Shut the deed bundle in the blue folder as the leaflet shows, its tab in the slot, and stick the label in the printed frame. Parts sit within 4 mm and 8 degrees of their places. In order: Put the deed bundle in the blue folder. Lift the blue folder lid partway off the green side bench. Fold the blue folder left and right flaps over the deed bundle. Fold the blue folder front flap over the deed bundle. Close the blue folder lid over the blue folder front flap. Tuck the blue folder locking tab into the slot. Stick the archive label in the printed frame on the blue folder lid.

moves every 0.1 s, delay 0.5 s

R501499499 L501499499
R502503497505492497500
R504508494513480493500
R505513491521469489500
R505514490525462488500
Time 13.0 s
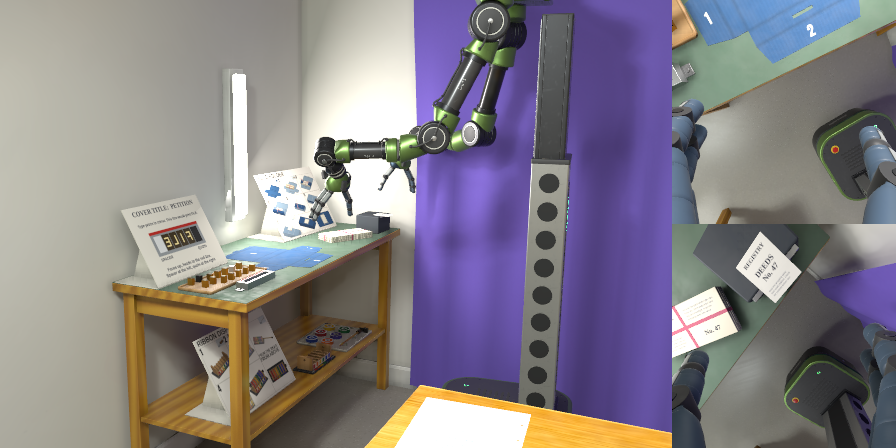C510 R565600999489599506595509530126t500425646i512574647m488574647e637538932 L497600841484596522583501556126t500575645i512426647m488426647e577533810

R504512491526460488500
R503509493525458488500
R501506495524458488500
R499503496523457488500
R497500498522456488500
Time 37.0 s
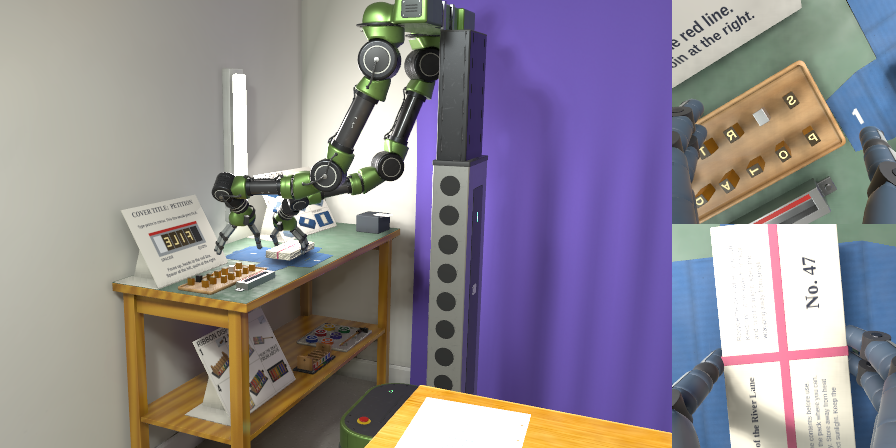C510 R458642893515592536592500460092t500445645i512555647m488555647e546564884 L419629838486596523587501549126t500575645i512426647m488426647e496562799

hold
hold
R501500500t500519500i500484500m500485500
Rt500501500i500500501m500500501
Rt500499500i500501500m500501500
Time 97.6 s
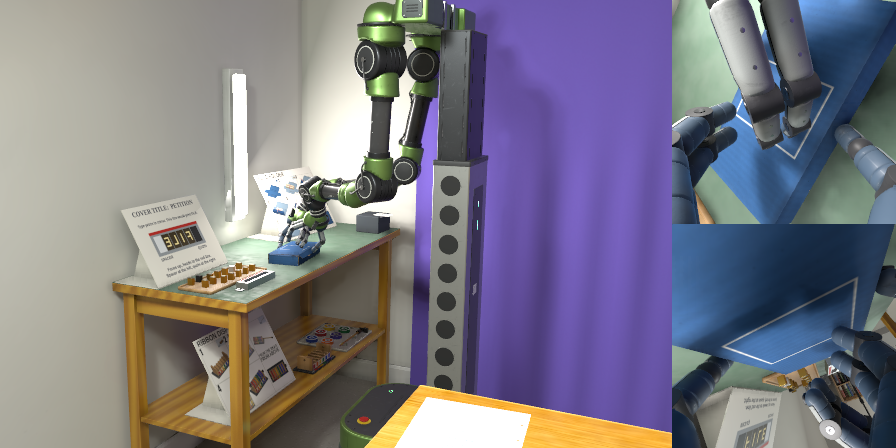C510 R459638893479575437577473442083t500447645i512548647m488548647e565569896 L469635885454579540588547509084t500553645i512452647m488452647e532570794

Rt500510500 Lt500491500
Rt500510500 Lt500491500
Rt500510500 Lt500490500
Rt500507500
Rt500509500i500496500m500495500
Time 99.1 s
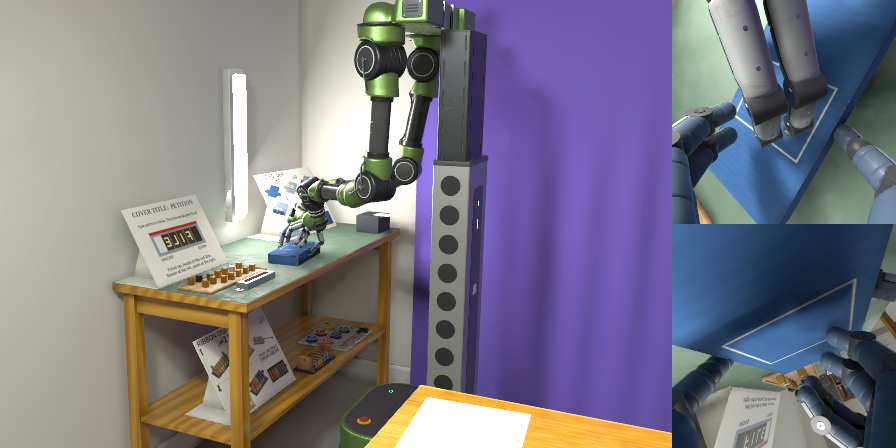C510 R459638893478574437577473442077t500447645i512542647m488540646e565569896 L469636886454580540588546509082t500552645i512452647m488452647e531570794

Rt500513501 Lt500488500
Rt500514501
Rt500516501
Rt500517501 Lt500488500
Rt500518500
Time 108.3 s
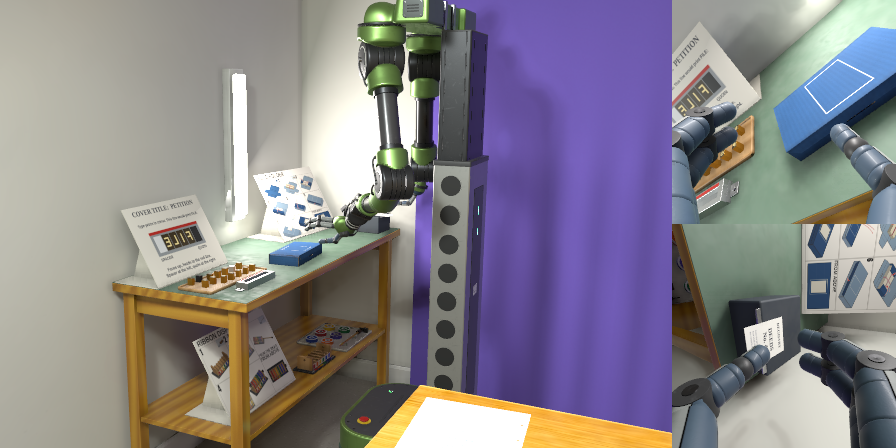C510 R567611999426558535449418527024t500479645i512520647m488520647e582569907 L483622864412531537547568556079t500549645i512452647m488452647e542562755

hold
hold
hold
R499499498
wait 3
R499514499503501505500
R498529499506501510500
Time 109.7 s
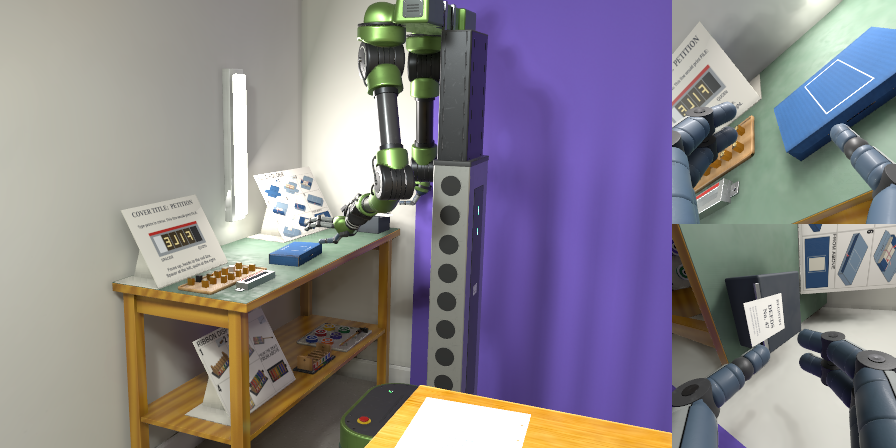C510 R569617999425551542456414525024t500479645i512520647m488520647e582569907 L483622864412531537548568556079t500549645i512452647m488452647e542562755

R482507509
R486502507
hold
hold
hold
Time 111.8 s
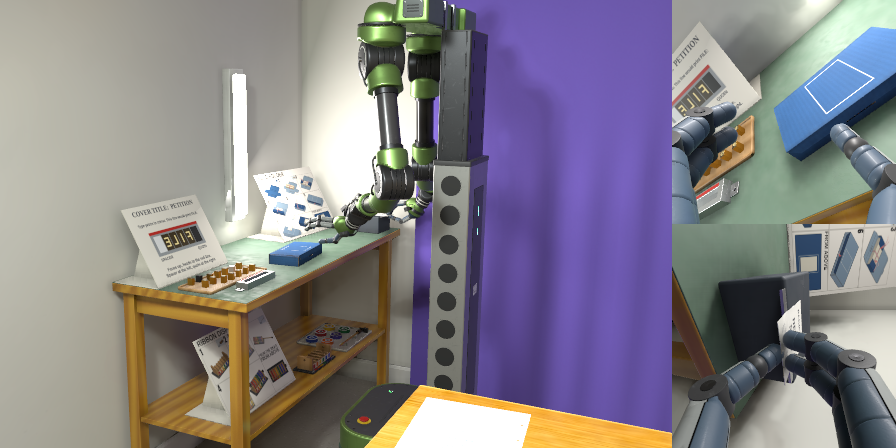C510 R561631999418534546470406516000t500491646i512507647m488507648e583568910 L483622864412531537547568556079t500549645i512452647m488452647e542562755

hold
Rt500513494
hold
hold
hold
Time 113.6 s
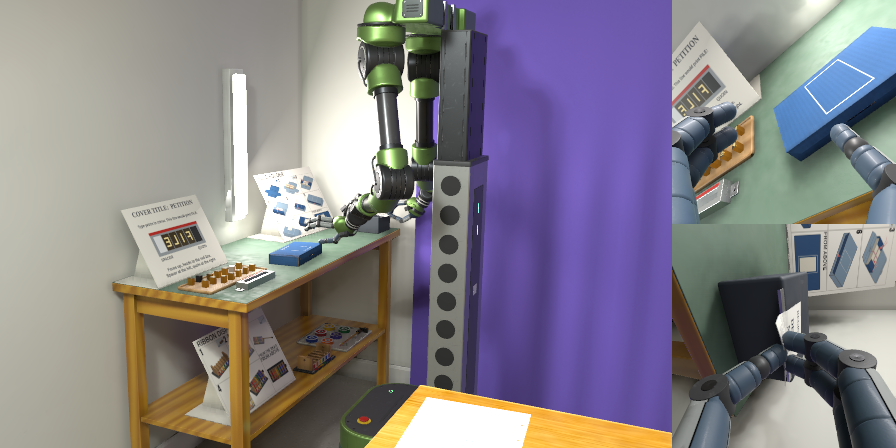C510 R563629999418534546470406516000t500494644i512507646m488505646e583568908 L483622864412531537548568556079t500549645i512452647m488452647e542562755

hold
hold
Rt500507497i500492497m500491496
hold
hold
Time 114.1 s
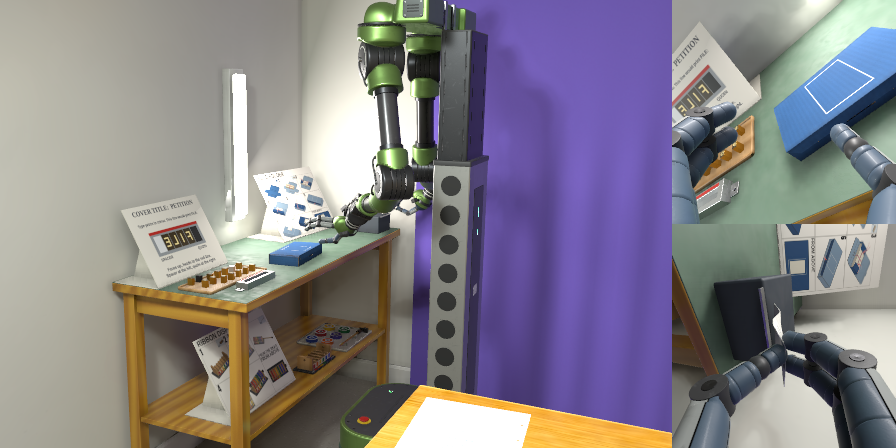C510 R569619999418534545470406516000t500494644i512507646m488505646e583569904 L483622864412531537547568556079t500549645i512452647m488452647e542562755

R488496494499499498500
R474493488497499496500
R455490480495498494500
R442488473494498492500
R433488468494498491500
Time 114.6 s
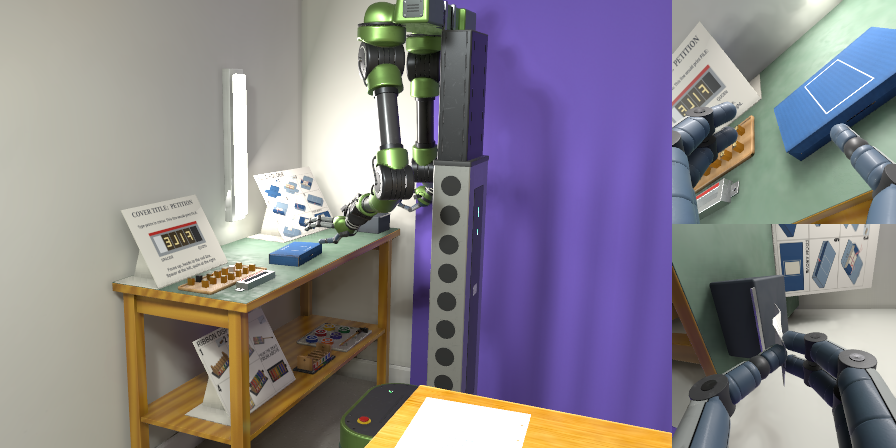C510 R570617999418534545470406516000t500494644i512507646m488505646e583569904 L483622864412531537547568556079t500549645i512452647m488452647e542562755

R431488464494498491500
R431490461495498490500t500509496i500490496m500490496
R433492458496499490500t500510495i500489495m500489495
R434494456497500491500t500512494i500488494m500487494
R435496454499500491500
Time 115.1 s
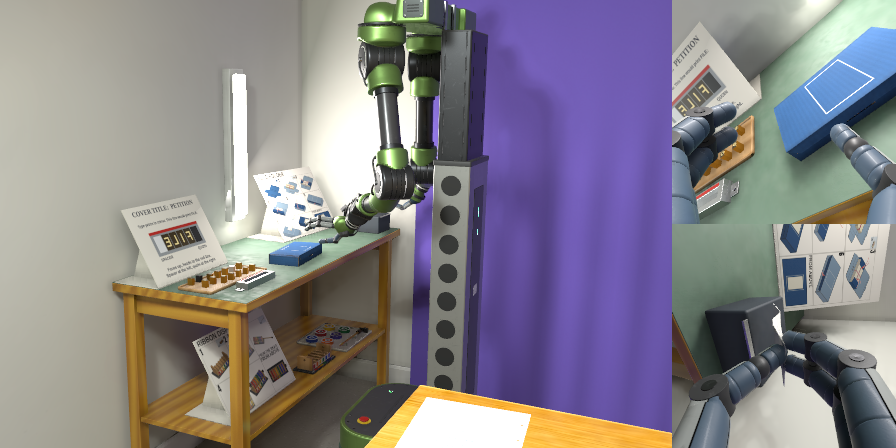C510 R555614999420543541462410521000t500494644i512507646m488505646e579570895 L483622864412531537547568556079t500549645i512452647m488452647e542562755

R436498452501500492500
R437500451502500493500
R439502449504500496500
R441504447505500497500
R444505444506500500500
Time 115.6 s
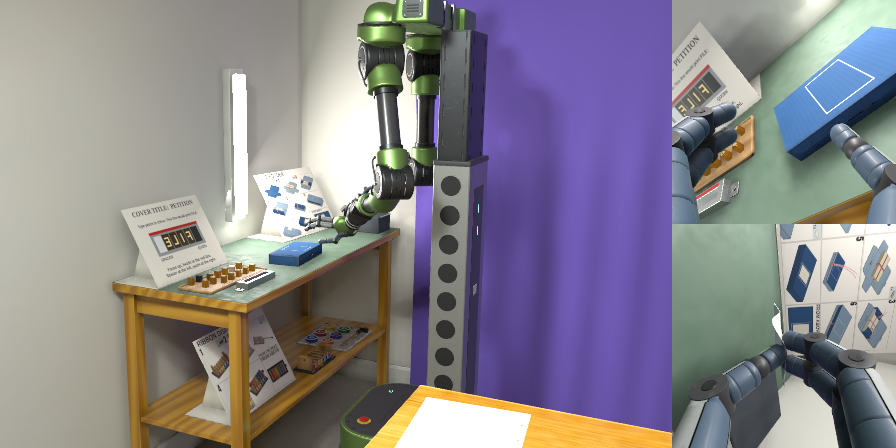C510 R525611984427557538449418527000t500494644i512506646m488505646e581570884 L483622864412531537547568556079t500549645i512452647m488452647e542562755

R446505442506500502500
R450505439506500505500
R452504437506499507500
R456502434505499510500
R460501432504499513500
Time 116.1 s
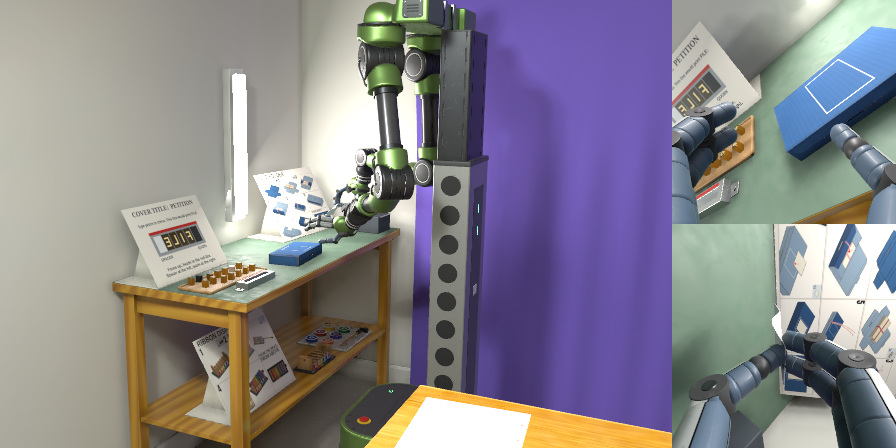C510 R499612963433562541442422523000t500494644i512506646m488505646e588569884 L483622864412531537547567556079t500549645i512452647m488452647e542562755

R466498430502499516500
R472497431500498517500
R479496441498498516500
R486496454497498513500
R493497473497499509500
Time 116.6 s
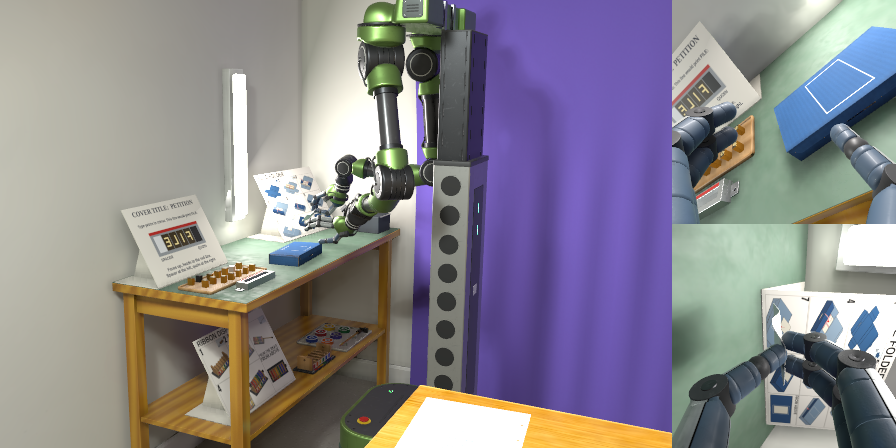C510 R478613937429552547449416516000t500494644i512506646m488505646e591569889 L483622864412531537547567556079t500549645i512452647m488452647e542562755

R497498487
Rt500507497i500492496m500491496
R500500500500499500500
hold
R501500500500499500500
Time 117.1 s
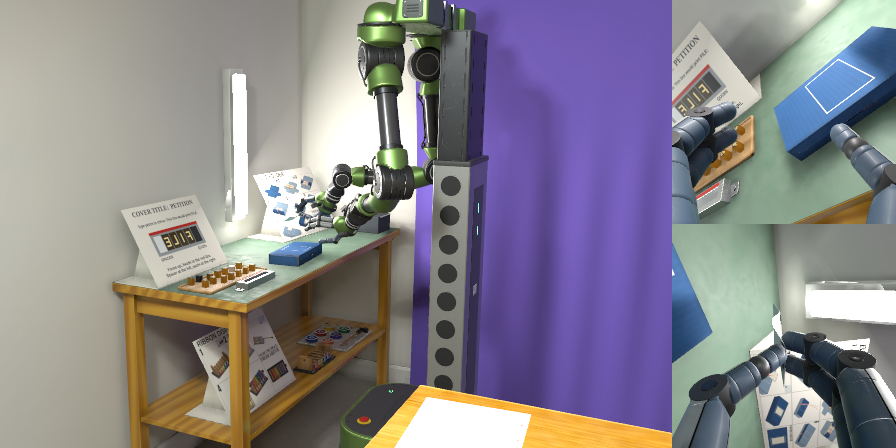C510 R467611911419536547468407516000t500494644i512506646m488505646e592569893 L483622864412531537548567557079t500549645i512452647m488452647e542562755

hold
hold
hold
hold
R501500501
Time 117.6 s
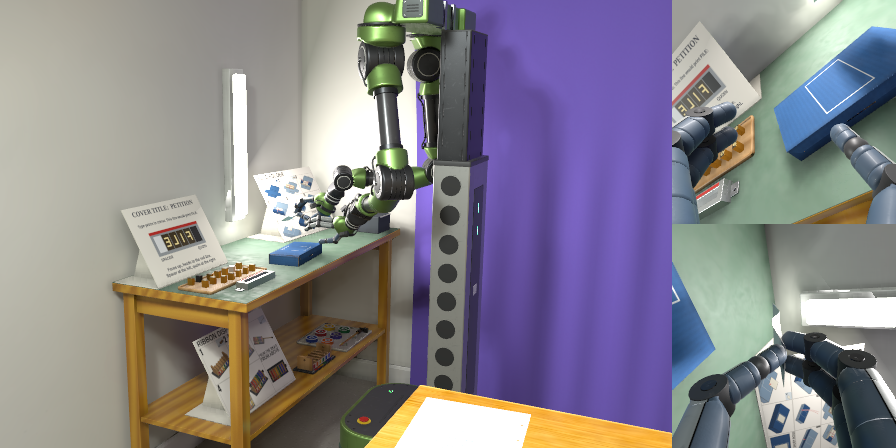C510 R466611910418534546470406516000t500494644i512507646m488505646e593569893 L483622864412531537548567556079t500549645i512452647m488452647e542562755

hold
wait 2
R503497501507501498500 L494494493491505508500t500504500i500496500m500496500
R505494503513501496500 L488489486482509516500t500512500i500487500m500487500
R509492509515503495500 L482484480471515522500t500519500i500480500m500480500
R513493515513505496500 L480482480466518524500t500521500i500478500m500478500
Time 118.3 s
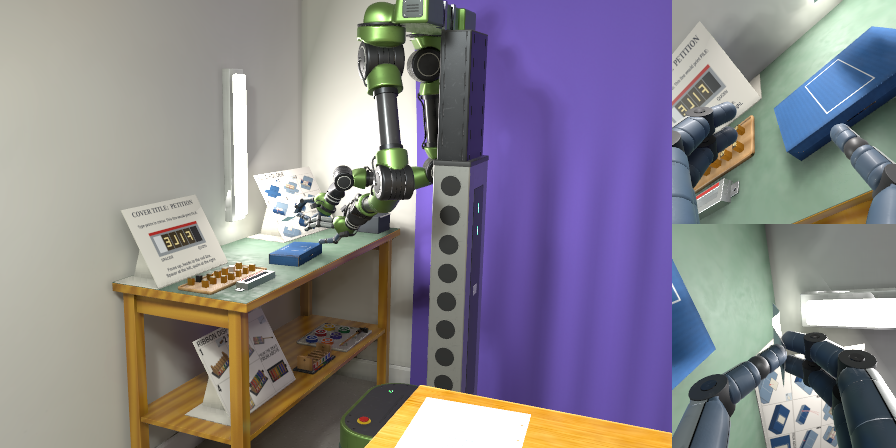C510 R467611910418534545470406516000t500494644i512507646m488505646e593569893 L483622864412531537548567556079t500549645i512452647m488452647e542562755

R520496520509508498500 L480483484462521523500t500515500
R524501519505508500500 L481486490460523521500t500508500
R520508503499504502500 L482492497459525518500
R512514482495498503500 L481497503459527514500
R504517465493493503500 L479503508459529509500
R499516459492490503500 L477509512459530505500
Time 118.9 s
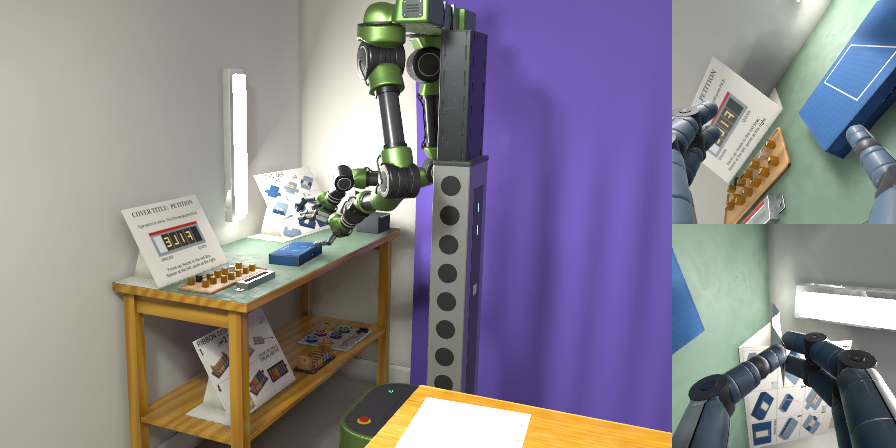C510 R470609913421531553465406502000t500493644i512507646m488505646e593569894 L477617858413522544534591523123t500570646i512430647m488430647e549560753

R498515457492489502500 L475514515460531499500
R498514457492489501500t500509496i500490495m500490495 L474518518461532495500
R499513459493490500500t500510495i500489495m500489494 L472520521463532489500
R499512462494490500500t500512495i500488495m500488494 L470521524464533484500
R497513470495492500500 L470519526467532478500
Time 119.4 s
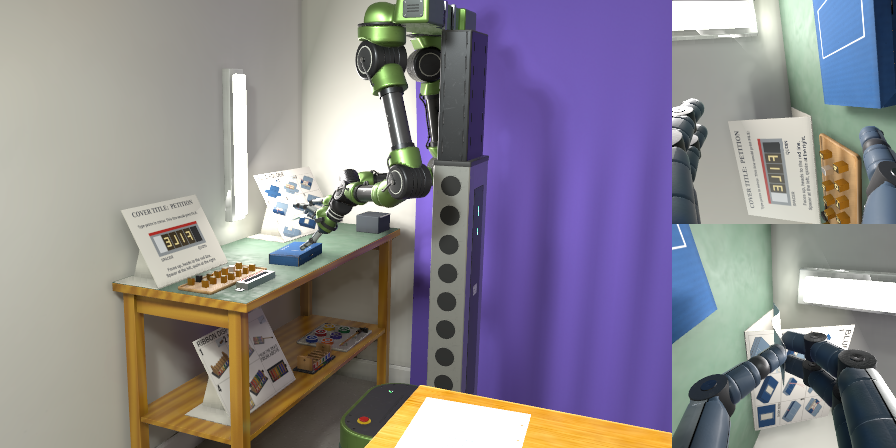C510 R475614908420530552468405506000t500494644i512507646m488505646e598568896 L468615858431538561506587452126t500575646i512426647m488426647e553563763

R496515478496493500500i500488494 L473516527469531474500
R494517488t500510495i500489495m500489495 L481512528473527473500
R493517494t500507497i500491496m500491496 L489508529476521475500
R493516498 L499506529480513484500
R495513500 L506506526484506494500
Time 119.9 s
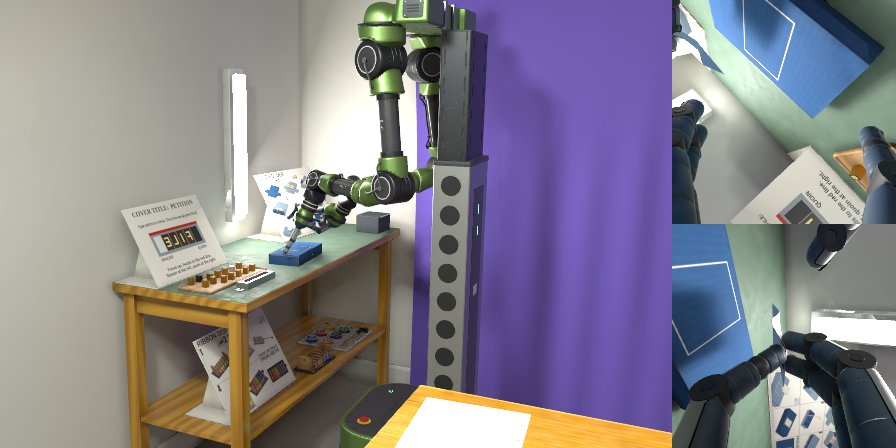C510 R474619892414533538468406510000t500494644i512506646m488505646e598568898 L457624866464575556485555418126t500575646i512426647m488426647e535570789

R498509500 L508505517
L506503508
L502500502499500501500
hold
R500499500
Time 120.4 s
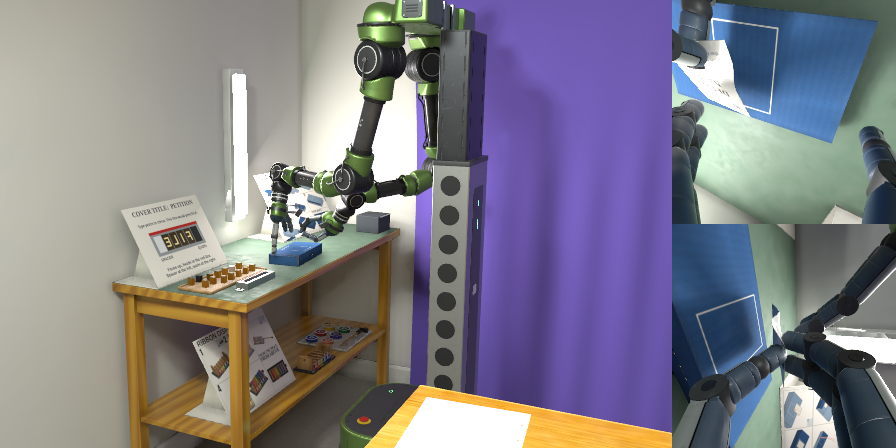C510 R471627888412534533467406511000t500493644i512506646m488505646e594569897 L452630878508595529471530409126t500575646i512426647m488426647e511564816

R500500500
R501503499
R501506498500499500500
R501508497
R501508498
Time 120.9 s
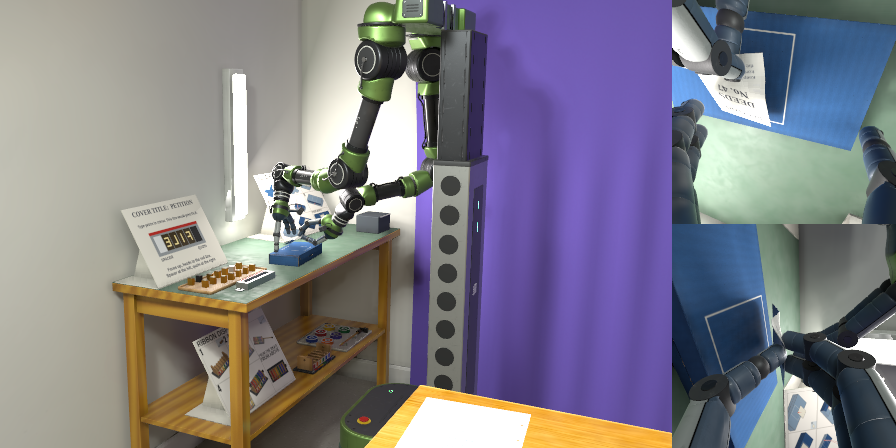C510 R471628888412534533467406511000t500493644i512506646m488505646e593569897 L454631881507597523470524408126t500575646i512426647m488426647e510563819

R501506499498500495500
R501505500496500490500 L501501498
R500504500494500485500 L500506492497500500500
R500504499494500482500 L500511485494500501500
R500503499493500481500 L499516481492500502500
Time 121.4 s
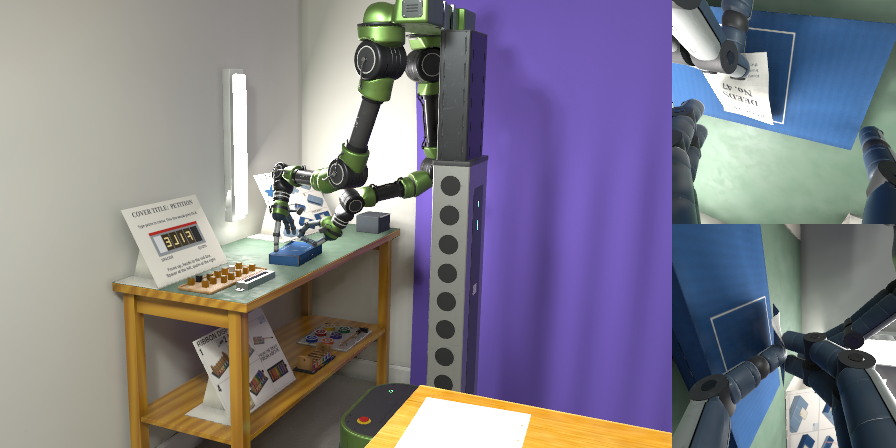C510 R471630887412534532467406511000t500493644i512506646m488505646e593569896 L454631881507597523470524408126t500575646i512426647m488426647e510563819

R500503499493500481500 L499518482492500503500
R500502499495500487500m500492496 L500518486
R500500499 L500517492
L501514496
R501499500500500499500 L501512498
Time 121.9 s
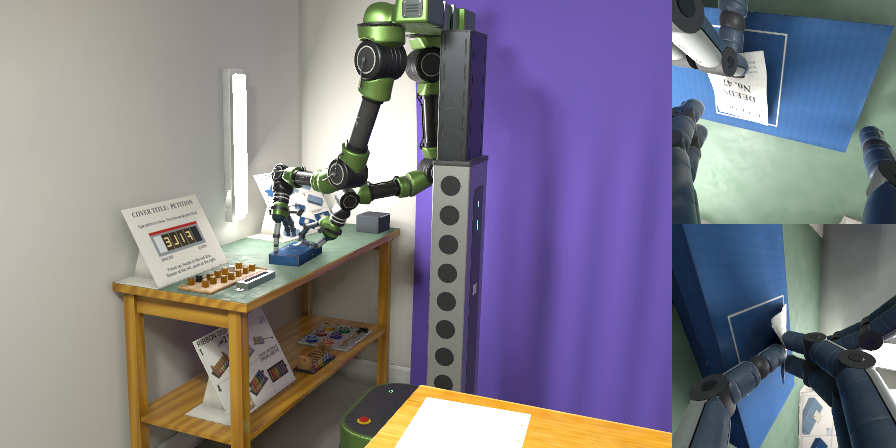C510 R471633887419551529452414517000t500493644i512506646m488505646e588569894 L453633878507598519469520407126t500575646i512426647m488426647e510563819

Li500501500
Lm500501500
Rt500509496i500490495m500490495 L502505500i500504501
Rt500510495i500489495m500489495 Li500505502
Rt500507497i500491496m500491496 Lm500503501
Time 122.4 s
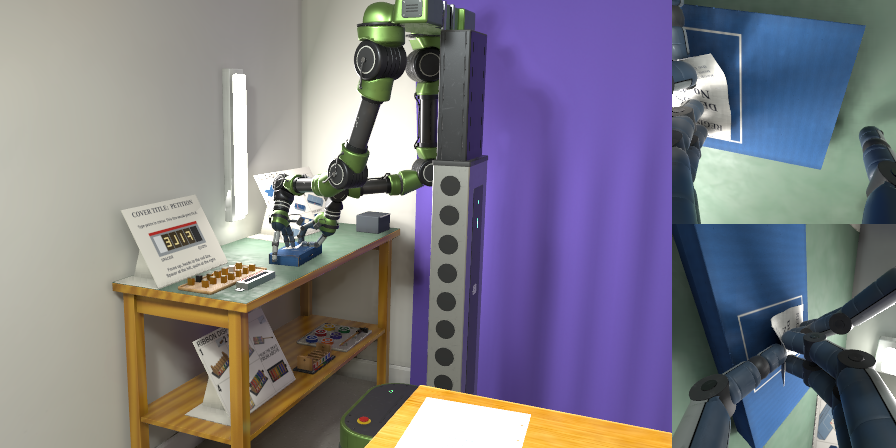C510 R471634887427564526440423521000t500493645i512506646m488505646e584570893 L453640874505599514469515406126t500575646i512424646m488426647e510563818

L502502500i500506503m500503501
L502495499m500503501
L501487497i500507503m500504502
L497485488
L493487478m500500501
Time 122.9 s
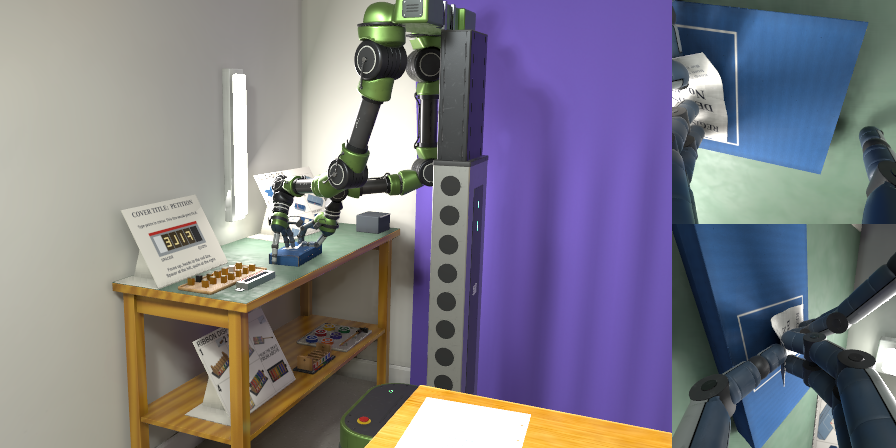C510 R471634887428564526439423521000t500493644i512506646m488505646e584570893 L453641874505599516469517406126t500575646i512423645m488424646e510563818

L490493470i500498500m500499500
L490498468i500497499
L492504476i500497499m500499499
L496509486
L499513494
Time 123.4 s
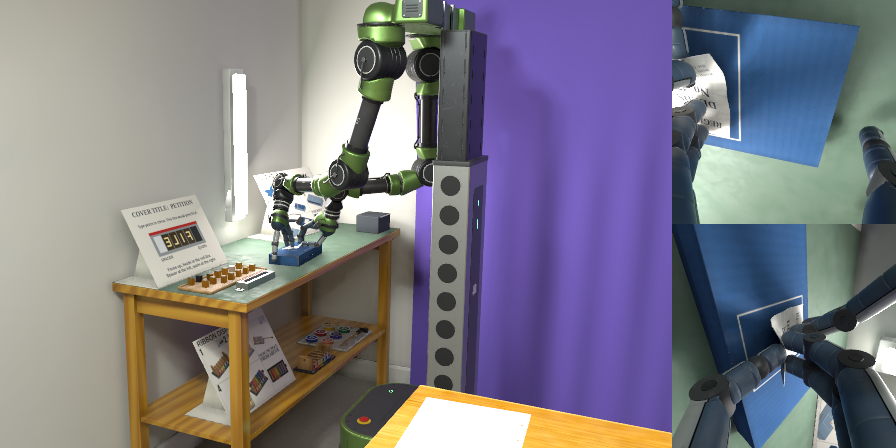C510 R471634887428564526439423521000t500493645i512506646m488505646e584570893 L452638872505599514469515406126t500575646i512429648m488428647e511564816

R501499500500500501500 L500514498
R499496500501500504500
R497492500503500507500 L501505500
R496490501504501510500 Li500501500
R496488501504501512500 Lm500502501
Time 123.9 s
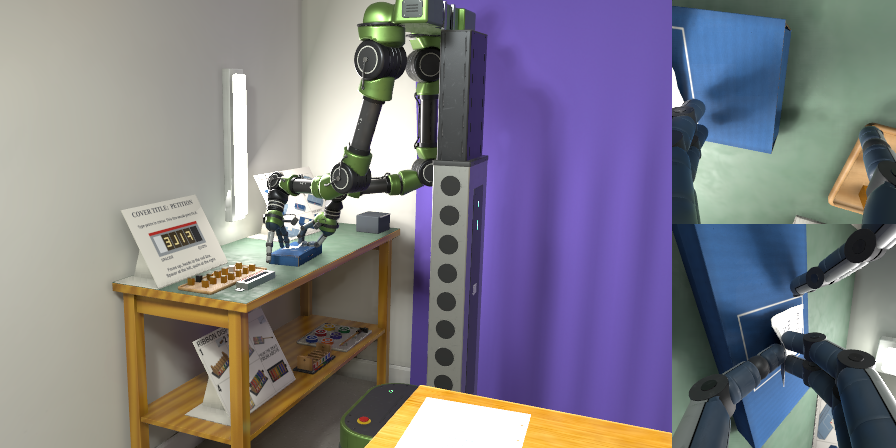C510 R471634887428564526439423521000t500493645i512506646m488505646e584570893 L449639862505599514469514406126t500575646i512427647m488426647e512565812

R499487501506501516500 Li500502501
R502487500507500520500
R505492498507500518500t500508496 Li500503501
R506498498504499514500t500510495i500490495m500490495 L501501500i500503501m500503501
R505501498t500508496i500491495m500491496 L500492501i500503501
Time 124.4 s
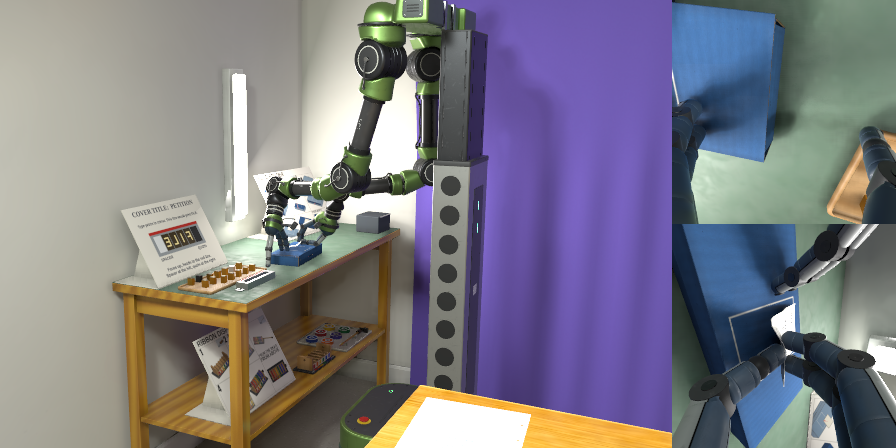C510 R470632887423557528446418519000t500493645i512506646m488505646e587570894 L448641861505599515469516406126t500575646i512425646m488425646e512565811

Rt500507497i500491496m500492496 L500481502m500503501
R502500499501500501500 L499470504
L501465506i500500501m500499500
L504473515501500499500i500499500
L508484524504500499500
